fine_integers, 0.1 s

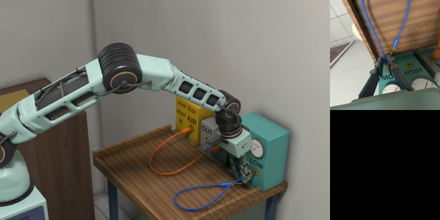R 685 -198 70, 32 0 -95, 0 100 0, 15. Base. Camera -257 -1127 999, 51 72 -48, 82 -58 0
68548,-19814,6983,55,28163,-26,1454,0,0,0

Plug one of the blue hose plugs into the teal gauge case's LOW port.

68759,-19811,6988,62,28139,-39,2,20,-1,0
